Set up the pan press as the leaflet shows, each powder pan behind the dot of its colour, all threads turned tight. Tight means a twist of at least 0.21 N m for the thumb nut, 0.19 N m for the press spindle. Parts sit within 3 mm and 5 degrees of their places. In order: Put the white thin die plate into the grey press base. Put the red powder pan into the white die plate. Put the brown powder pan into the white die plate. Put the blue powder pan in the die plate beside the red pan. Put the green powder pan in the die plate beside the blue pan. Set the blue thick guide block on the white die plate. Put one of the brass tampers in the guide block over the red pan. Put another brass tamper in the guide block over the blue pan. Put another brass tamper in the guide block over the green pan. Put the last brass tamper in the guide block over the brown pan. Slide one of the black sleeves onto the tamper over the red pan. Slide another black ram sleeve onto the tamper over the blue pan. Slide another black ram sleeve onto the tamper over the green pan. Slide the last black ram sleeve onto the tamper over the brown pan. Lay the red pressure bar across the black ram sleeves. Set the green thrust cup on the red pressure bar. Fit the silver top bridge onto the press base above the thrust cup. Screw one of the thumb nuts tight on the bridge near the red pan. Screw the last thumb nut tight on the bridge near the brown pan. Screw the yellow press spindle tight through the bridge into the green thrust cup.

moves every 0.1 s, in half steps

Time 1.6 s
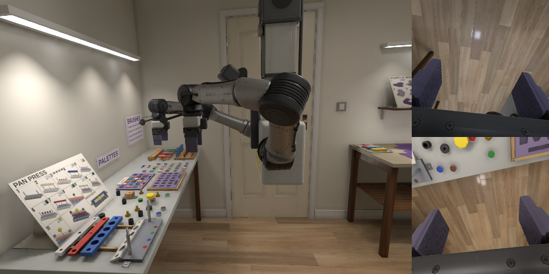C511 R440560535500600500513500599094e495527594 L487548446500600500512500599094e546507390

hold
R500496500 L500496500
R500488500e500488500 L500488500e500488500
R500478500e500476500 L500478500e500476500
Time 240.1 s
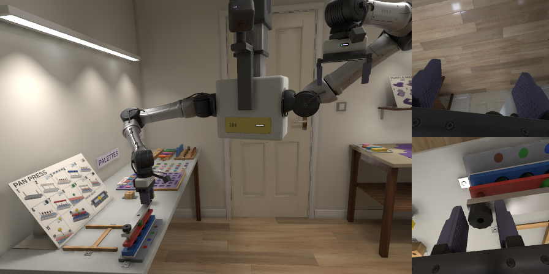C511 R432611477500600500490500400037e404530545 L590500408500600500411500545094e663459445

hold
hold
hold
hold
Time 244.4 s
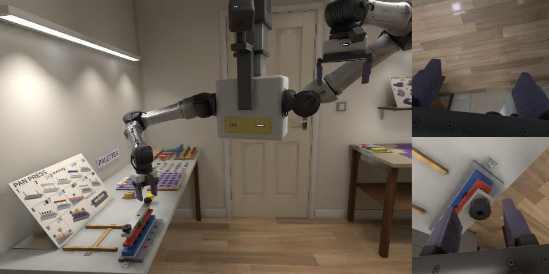C511 R432605478500600500572500569056e405533551 L590500408500600500411500545094e663459445

R488462557500426500500
R487480569500412500500
R485498573500408500500
R486506571500406500500
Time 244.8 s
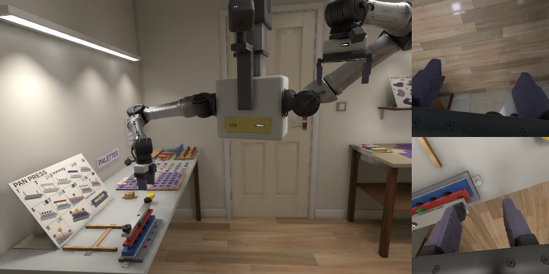C511 R429600489500600500529500596056e407525565 L590500408500600500411500545094e663459445

R487510567502406501500
R488514565502406501500
R486516563500404500500
R486518565500404500500
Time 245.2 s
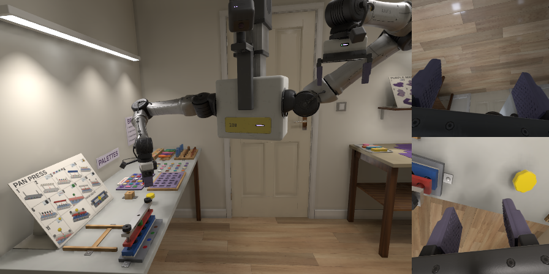C511 R426603505500600500454500589056e411519576 L590500408500600500411500545094e663459445

R486522565500404500500
R488528565500406500500e518478540
R486538563500406500500e514484531
R487550561500408500500e510492517
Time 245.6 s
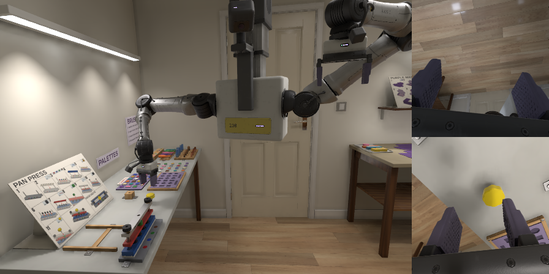C511 R423609519500600500408500539056e414514584 L590500408500600500411500545094e663459445

R491556547500422500500e499502502
R497556526502448501500
R500540508500472500500
R500520500500490500500
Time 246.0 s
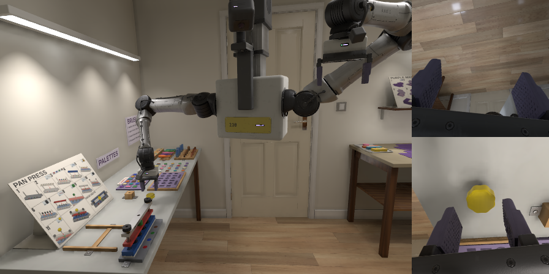C511 R422620526500600500400500499056e414516583 L590500408500600500411500545094e663458445

hold
hold
hold
hold
R500518500
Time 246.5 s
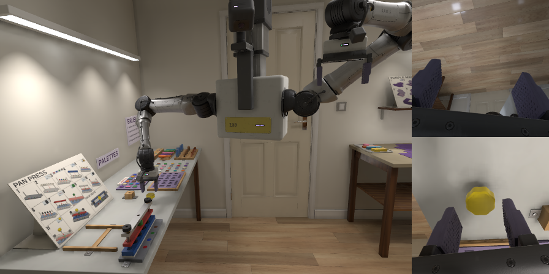C511 R422621526500600500400500498056e413516583 L590500408500600500411500545094e663458445

R500536500
R500542500
R500536500
R499522502
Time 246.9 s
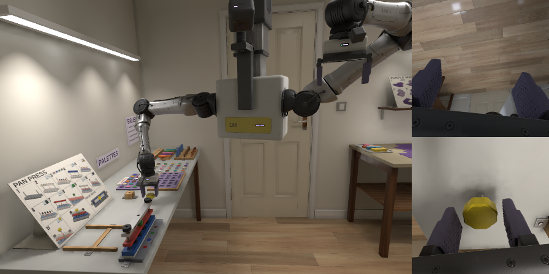C511 R422628526500600500400500498056e412521579 L590500408500600500411500545094e663458445

hold
hold
hold
R501498498500500500478
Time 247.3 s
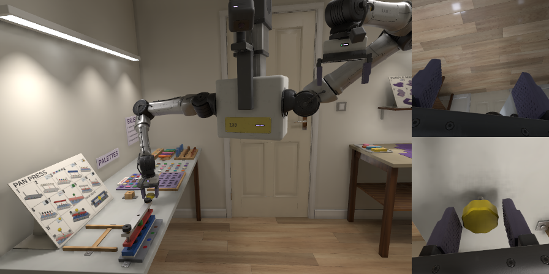C511 R422629526500600500400500498056e411521578 L590500408500600500411500545094e663458445

hold
R500500500
hold
hold
